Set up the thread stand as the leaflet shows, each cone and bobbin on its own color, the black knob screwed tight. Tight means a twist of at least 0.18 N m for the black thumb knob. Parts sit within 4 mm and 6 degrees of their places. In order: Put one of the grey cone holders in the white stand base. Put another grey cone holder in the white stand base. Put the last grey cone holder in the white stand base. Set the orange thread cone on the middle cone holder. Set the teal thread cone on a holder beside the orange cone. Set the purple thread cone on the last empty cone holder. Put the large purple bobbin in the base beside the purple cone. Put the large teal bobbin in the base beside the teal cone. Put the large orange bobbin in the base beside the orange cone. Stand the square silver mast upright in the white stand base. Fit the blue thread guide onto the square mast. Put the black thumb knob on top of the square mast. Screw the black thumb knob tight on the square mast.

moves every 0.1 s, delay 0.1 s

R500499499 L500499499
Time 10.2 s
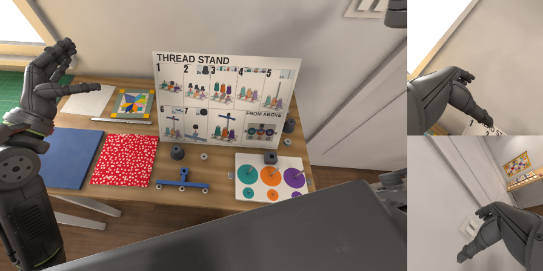C560 R589528352500522597600500500081t513490603i518589604m503590605r489590602l476588586e604490255 L447557321580499560556537426080t513510603i518411604m503411605r489410602l476412586e427621226 E485559

R500497499 L500497499
R500491499e500492500 L500491499e500492500
R500482498e500483500 L500483499e500483499
R500473498e500474500 L499473498e500474500
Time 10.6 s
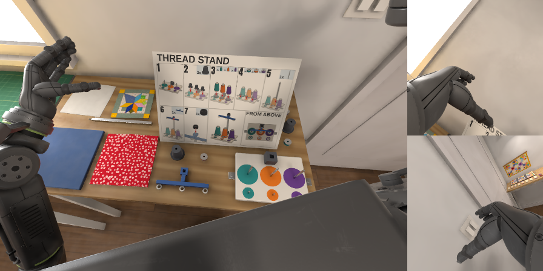C560 R589528352500523597600500500081t513490603i518589604m503590605r489590602l476588586e604490255 L447556321580499560556537426080t513510603i518411604m503411605r489410602l476412586e427621226 E485559

R500465498e499470498 L500466498e499470504
R499464498e499469498 L500464498e499469505
R499465499e499469499 L500466499e500470504
R499468499e500470500 L499468499e500470502
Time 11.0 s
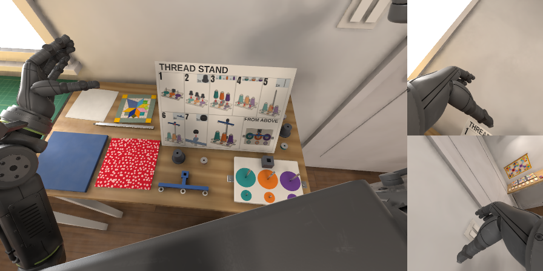C560 R589526352500522597600500500081t513490603i518589604m503590605r489590602l476588586e604490254 L447555321580499560556537426080t513510603i518411604m503411605r489410602l476412586e427621227 E485559

R500469499e500470500 L499470499e500470500
R500470498e500470500 L500470499e500470500
R500470498e500470500 L500470498e500470499
R500474498e501471503 L500474498e501470496
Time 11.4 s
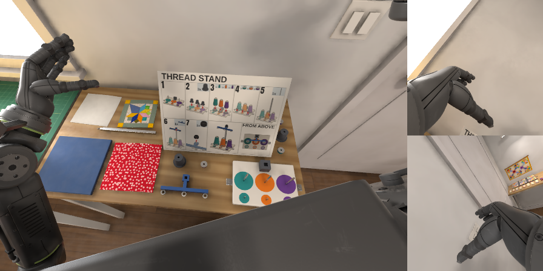C560 R589526352500522597600500500081t513490603i518589604m503590605r489590602l476588586e604490254 L447555321580499560556537426080t513510603i518411604m503411605r489410602l476412586e427621227 E485559

R500480498e501476505 L500481498e501475493
hold
L500495499
R499498499
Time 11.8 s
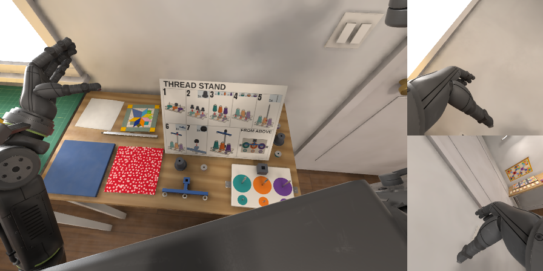C560 R589528352500522597600500500081t513490603i518589604m503590605r489590602l476588586e604490255 L447557321580499560556537426080t513510603i518411604m503411605r489410602l476412586e427621226 E485559

hold
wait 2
R500499498
L499502499
L497512504497497502500
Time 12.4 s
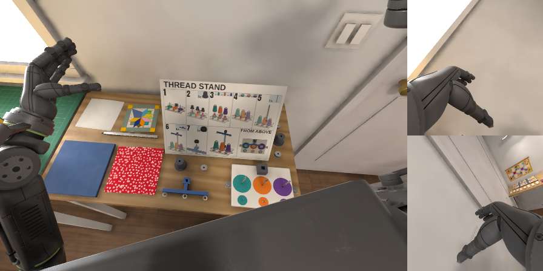C560 R589528352500522597600500500081t513490603i518589604m503590605r489590602l476588586e604490255 L447557321580499560556537426080t513510603i518411604m503411605r489410602l476412586e427621226 E485559

L492531512491492505500e502501492
L487556519483486510500e504501486
L480582522476481515500e505501479
L475604520470477520500e507501474
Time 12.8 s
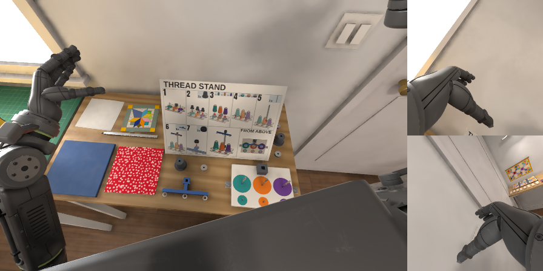C560 R589528352500522597600500500081t513490603i518589604m503590605r489590602l476588586e604490255 L445567325574510566561533427080t513510603i518411604m503411605r489410602l476412586e428621222 E485559

L471618511467475524500e508501470
L470622499466475527500e509500469
L471615487468477529500e509499469
L475599480472480528500e509498473
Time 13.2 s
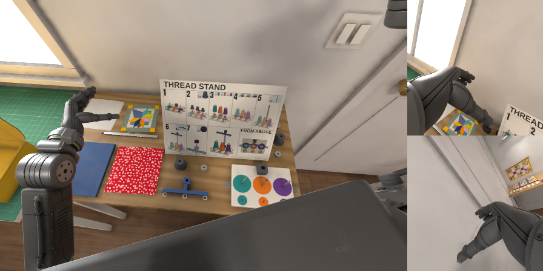C560 R589528352500523597600500500081t513490603i518589604m503590605r489590602l476588586e604490255 L436603329550548572571525434080t513510603i518411604m503410605r489410602l476412586e431621213 E485559

L480577478478485524500e507498478
L486552481485490517500e505499485
L492529487491494511500e503499491
Le501500496
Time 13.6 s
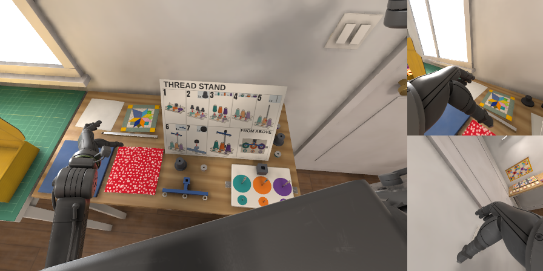C560 R589528352500522597600500500081t513490603i518589604m503590605r489590602l476588586e604490255 L429627323524572565575529440080t513510603i518411604m503410605r489410602l476412586e433621207 E485559

L498504497498499502500
hold
hold
hold
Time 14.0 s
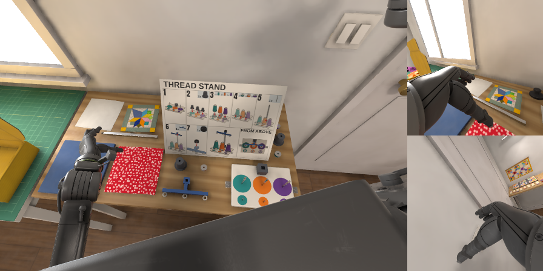C560 R589528352500522597600500500081t513490603i518589604m503590605r489590602l476588586e604490255 L428629322521575563575529440080t513510603i518411604m503410605r489410602l476412586e432621207 E485559

hold
hold
hold
L500499498
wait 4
Lr500501500
Li501500500r500515501l500505502
Li502500500m501500500r500540492l502528506
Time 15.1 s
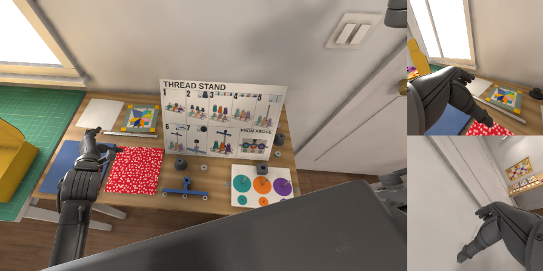C560 R589528352500522597600500500081t513490603i518589604m503590605r489590602l476588586e604490255 L428629322521575563575529440080t513510603i518411604m503410605r489413602l476413586e432621206 E485559

Lm502500500r502554468l506550491
Lr502540454l506549467
Lr502519465l502528461
Lr501503484l501507472
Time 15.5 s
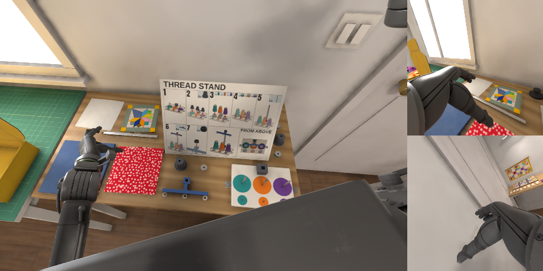C560 R589528352500522597600500500081t513490603i518589604m503590605r489590602l476588586e604490255 L428629322521575563575529440080t513510603i520411604m505410605r491466567l481467570e432621206 E485559

hold
L501500499t500498501i500505501m500502500r500499496l501500496
L511506497500502499500t500493501i500510501m500508500r500499496
L523513494499505497500t500488501i500514501m500512500
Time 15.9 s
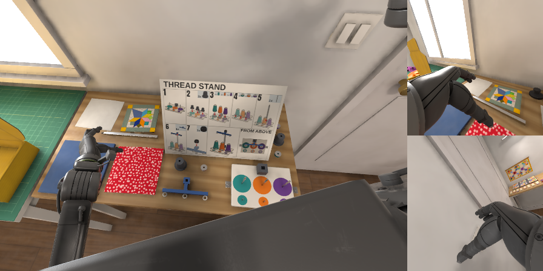C560 R589528352500522597600500500081t513490603i518589604m503590605r489590602l476588586e604490255 L428629322521575563575529440080t513510603i520414605m505411605r492467558l482468551e432621206 E485559

L539523491497508495500t500488501i500512500m500512500
L551530489495511493500i500510500m500512500
L560535488493512491500i500504500m500505500
L564538487492513490500t500497498i500503500m500505500
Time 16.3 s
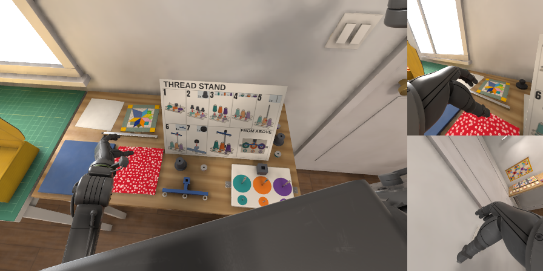C560 R589528352500522597600500500081t513490603i518589604m503590605r489590602l476588586e604490255 L442637319531576557570522432055t513496605i520429605m505427605r492466556l482467550e437621204 E485559

L565539487491513490500t500501500m500501500
L564539487490513490500t500491500i500507499m500508499r500500499l500500499
L557535488490512491500t500497500i500501500m500502500r499500500l500499500e506502504
L547530491491511492500t500498499r499500500l500500501
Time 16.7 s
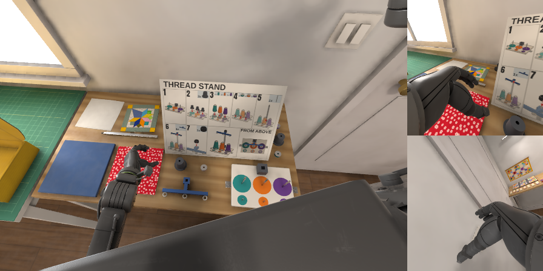C560 R589528352500522597600500500081t513490603i518589604m503590605r489590602l476588586e604490255 L460648316544577547563510423048t513493605i520433605m505431605r492466555l482467550e441622203 E485559

L533522493t500501499i500498500m500499500r500500501l500500501
L520514496496505496500t500499500i500498500m500499500
L510507497r501500500
hold
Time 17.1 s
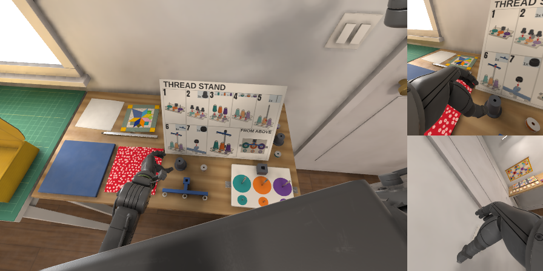C560 R589528352500522597600500500081t513490603i518589604m503590605r489590602l476588586e604490255 L471655314552577538557501418048t513492604i520431605m505431605r492466556l482467550e442622204 E485559

hold
L500500499
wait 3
L508510503e504502506
L515520507e503503513
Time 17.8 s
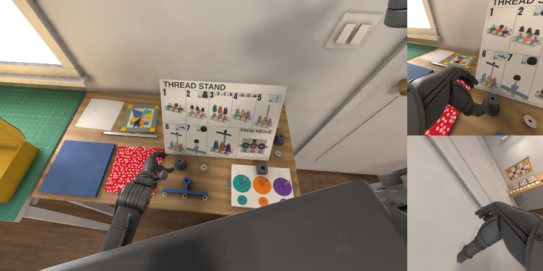C560 R589528352500522597600500500081t513490603i518589604m503590605r489590602l476588586e604490255 L472655314553577537557500418047t513491605i520430605m505430605r492466556l482467550e442622205 E485559

L521528510500501500500e503504519
L521528511t500498500i500503500m500503500e502504521
L518523510t500497500i500502500m500502500e501503519
L513517507t500488499i500506500m500505499r500500498l500500498e500502515
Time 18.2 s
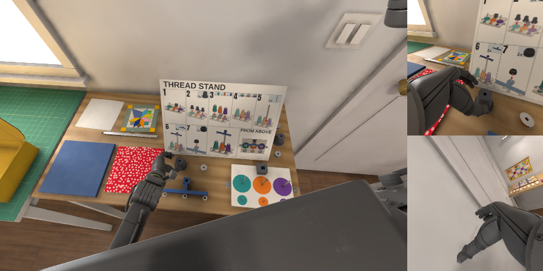C560 R589528352500522597600500500081t513490603i518589604m503590605r489590602l476588586e604490255 L478664317553577536556500417045t513489605i520432605m505432605r492466556l482467550e443624211 E485559

L507510504t499500500i500501500m500501500r499500500l500500499
Lt500491498i500506499m500506499r500500499
Lt500503500i501500500m500500501r500500501l500500501
Lt500498500i500502500m500502500
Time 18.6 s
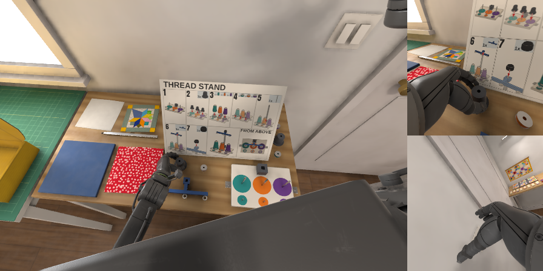C560 R589528352500522597600500500081t513490603i518589604m503590605r489590602l476588586e604490255 L480667318553577536556501417034t513483604i520436605m505436605r492466555l482467549e443624213 E485559

L500500499t500498501i500504501m500504501
Li500505500
Lt500496500i500505500m500505500
Lt499500500i500506500m500501500
Lt500498500i500501500m500501500
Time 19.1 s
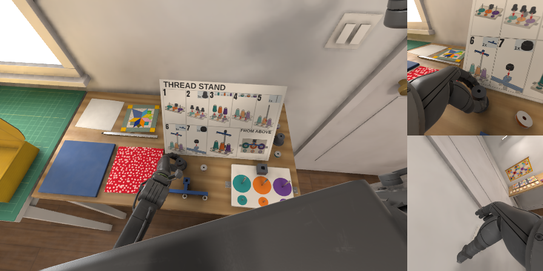C560 R589528352500522597600500500081t513490603i518589604m503590605r489590602l476588586e604490255 L480667318553577536556500417029t513482605i520440605m505440606r492466556l482467550e443624213 E485559

Lt501488497i499505499m500506498r500500499l501500499
Lt502477493i499509497m500510496r500500497l501500498
Lt503472490i498513496m500513495
Lt502474491l501500498
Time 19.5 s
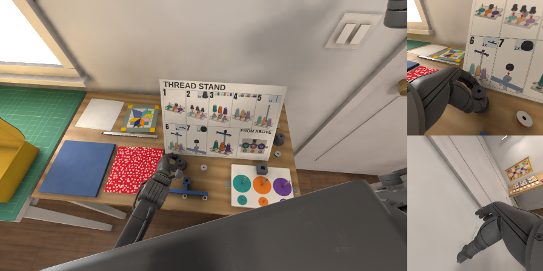C560 R589528352500522597600500500081t513490603i518589604m503590605r489590602l476588586e604490255 L480667318553577536556500417027t513480604i520441606m505441605r492466555l482467549e443624213 E485559

Lt502474491i498514496m499513495r500500498l500500498
Lr500500498
Lr500500498l500500498
hold
Lr500500498l500499498
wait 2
L499500499r500499498l500499498
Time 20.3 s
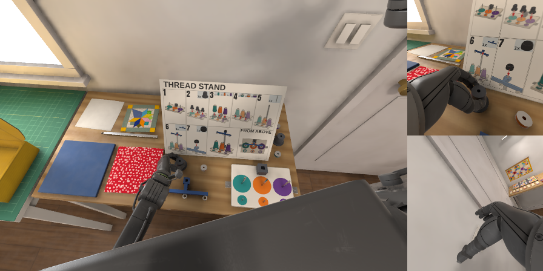C560 R589528352500522597600500500081t513490603i518589604m503590605r489590602l476588586e604490255 L480667318553577536556500417026t513479604i520441605m505441605r492467550l482466545e443624213 E485559

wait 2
L499490499
L500480499m500513496r499499499l500499500
L505470497500502499500
L513465494501505499500
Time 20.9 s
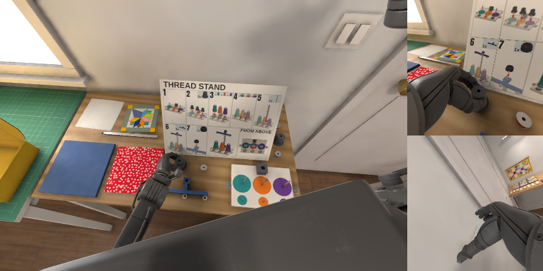C560 R589528352500522597600500500081t513490603i518589604m503590605r489590602l476588586e604490255 L480665318553577536556500417026t513479604i520441605m505441605r492466548l482465543e443624213 E485559

L530465489501510497500
L546467484502514496500
L559471480503517496500e503501504
L566473478503519496500
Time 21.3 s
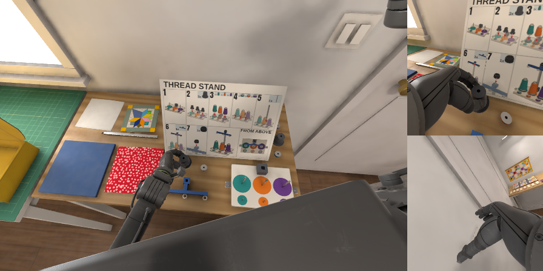C560 R589528352500522597600500500081t513490603i518589604m503590605r489590602l476588586e604490255 L487655316557575533550500413026t513479604i520441605m505441605r491465547l482465543e442624213 E485559

L569474477502520497500
L570475477501521498500
L570476477500521500500
L570478477500521502500
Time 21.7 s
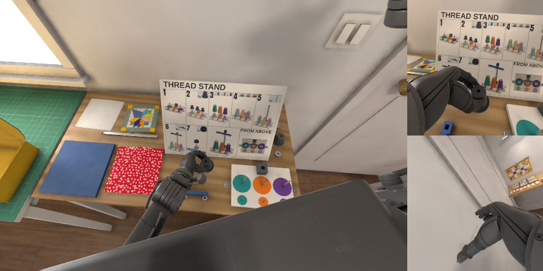C560 R589528352500522597600500500081t513490603i518589604m503590605r489590602l476588586e604490255 L508647309565573522532501405026t513479604i520441605m505441605r491465547l482465543e445624215 E485559

L568481478500520503500e524502524
L562486479499519504500
L549496483499516504500
L535504487499512503500
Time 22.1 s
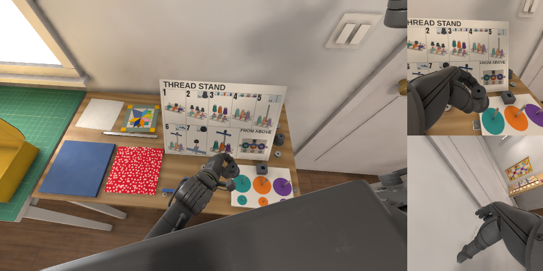C560 R589528352500522597600500500081t513490603i518589604m503590605r489590602l476588586e603490255 L531641302566575507509501400026t513479604i520441605m505441605r491465547l482465543e453625223 E485559

L521508492500508502500
L511507495
hold
L502502498
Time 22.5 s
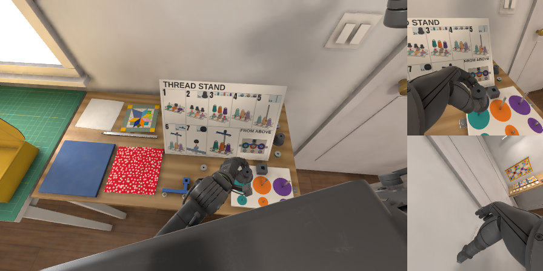C560 R588528352500522597600500500081t513490603i518589604m503590605r489590602l476588586e603490255 L538643299564577501501501400026t513479604i520441605m505441605r491465547l482465543e455625225 E485559

L501501499500501499500
L500500499
hold
L499499499500500500500
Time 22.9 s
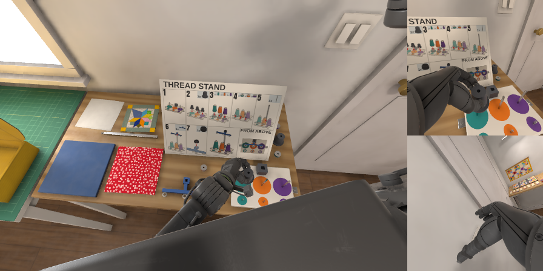C560 R589528352500522597600500500081t513490603i518589604m503590605r489590602l476588586e603490255 L538643299564577500500501400026t513479604i520441605m505441605r491465547l482465543e455625225 E485559

hold
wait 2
L499500499500500501500
L499502499500500503500
L498504500500500504500
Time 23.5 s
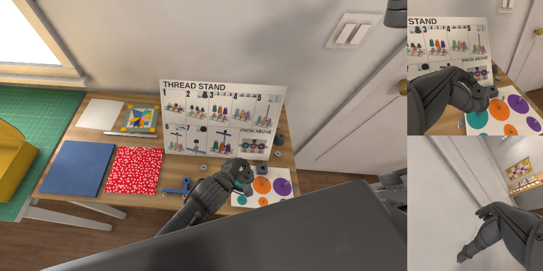C560 R589528352500522597600500500081t513490603i518589604m503590605r489590602l476588586e603490255 L538643299564577500500500400026t513479604i520441605m505441605r491465547l482465543e455625225 E485559

L499505500
L499506499
L499506499
L499506499
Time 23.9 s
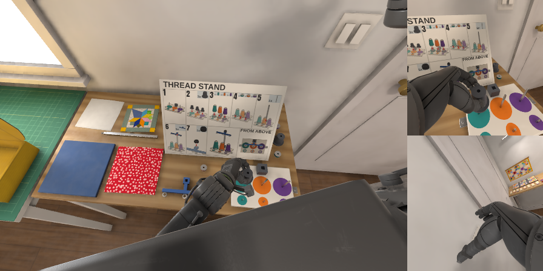C560 R589528352500522597600500500081t513490603i518589604m503590605r489590602l476588586e603490255 L538645299562579500500500400026t513479604i520441605m505441605r491465547l482465543e456625225 E485559

L499499499t502479492i499514496m500512495r500499499
Lt505485495i499510498m500506498
Lt505493498i499506499m500499501r500499500l500501500
Lt504504502i500501500m500494503r500500502l500501501
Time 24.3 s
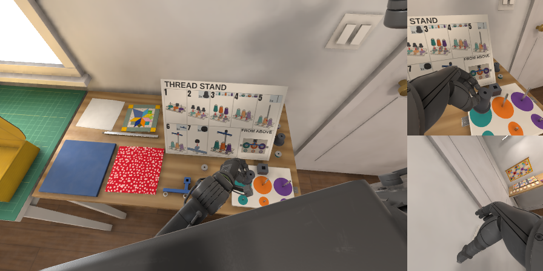C560 R589528352500522597600500500081t513490603i518589604m503590605r489590602l476588586e605490255 L538645300562579501500501400000t509462599i519449604m505453601r491464547l482464543e457625226 E485559

Lt505509504i500498500m500494503r500501503l501501502
Lr500501503l501501503
Lr500501503
L502500498
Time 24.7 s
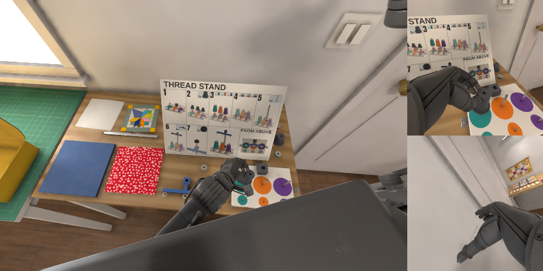C560 R589528352500522597600500500081t513490603i518589604m503590605r489590602l476588586e604490255 L538645300561579500500500400013t510472603i520445605m505446604r492465550l482466545e456625225 E485559

L501498498501501501500t502495499i500504500m500503499l500500501
L501497498
hold
L501498498
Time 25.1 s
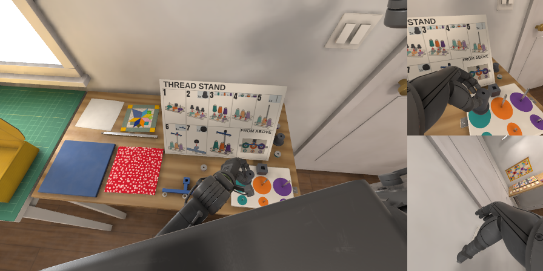C560 R589528352500522597600500500081t513490603i518589604m503590605r489590602l476588586e604490255 L538644300561579500499501400013t510472603i520446605m505446604r492465551l482466546e456625226 E485559

hold
hold
Lr500500501
Lt502497500i500501500m501503500
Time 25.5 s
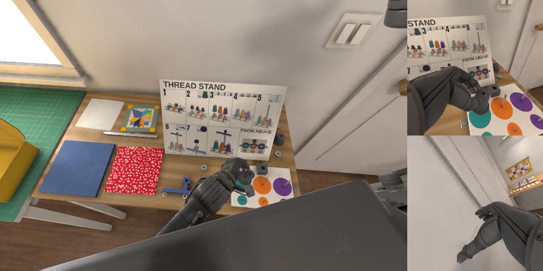C560 R589528352500522597600500500081t513490603i518589604m503590605r489590602l476588586e604490255 L538644299561580500499501400011t510471603i520449605m505446604r492465551l482466547e456625226 E485559

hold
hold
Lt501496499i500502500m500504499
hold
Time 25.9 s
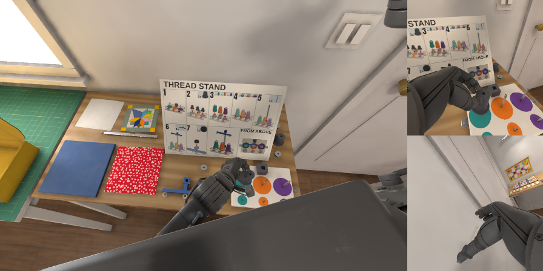C560 R589528352500522597600500500081t513490603i518589604m503590605r489590602l476588586e604490255 L538644299561580500499501400010t510471603i520450605m505446605r492465552l482466547e456625226 E485559

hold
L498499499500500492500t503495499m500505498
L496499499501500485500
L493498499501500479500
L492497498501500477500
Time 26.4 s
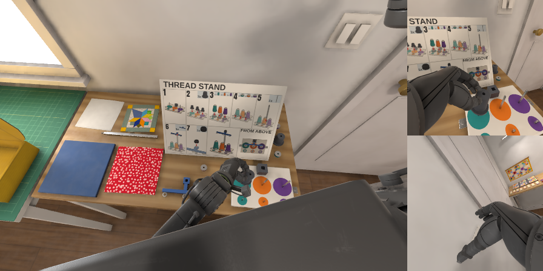C560 R589528352500522597600500500081t513490603i518589604m503590605r489590602l476588586e604490255 L537644299567575501499502400009t510470603i520451605m505447605r492465552l482466547e454625225 E485559

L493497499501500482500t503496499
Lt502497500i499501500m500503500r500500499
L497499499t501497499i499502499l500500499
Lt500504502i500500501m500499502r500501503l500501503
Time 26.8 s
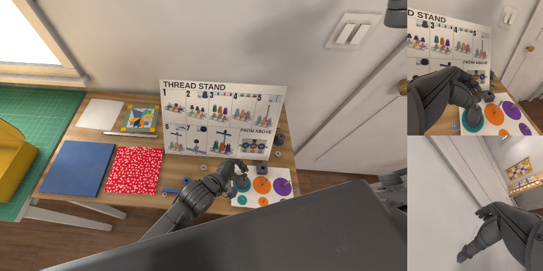C560 R589528352500522597600500500081t513490603i518589604m503590605r489590602l476588586e604490255 L536643299579562501499503400002t513466603i519451605m505451604r492465552l482466547e448625223 E485559

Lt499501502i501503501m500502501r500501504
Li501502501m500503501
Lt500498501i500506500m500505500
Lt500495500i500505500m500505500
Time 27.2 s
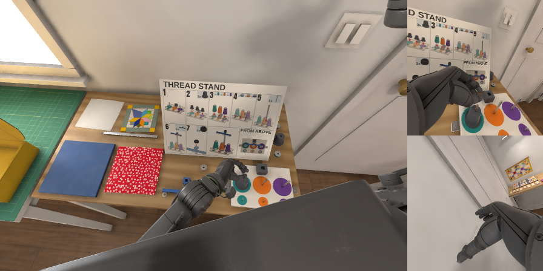C560 R589528352500522597600500500081t513490603i518589604m503590605r489590602l476588586e603490255 L536643299579561501499503400001t512467605i520454606m505453605r492466555l482467549e448625222 E485559

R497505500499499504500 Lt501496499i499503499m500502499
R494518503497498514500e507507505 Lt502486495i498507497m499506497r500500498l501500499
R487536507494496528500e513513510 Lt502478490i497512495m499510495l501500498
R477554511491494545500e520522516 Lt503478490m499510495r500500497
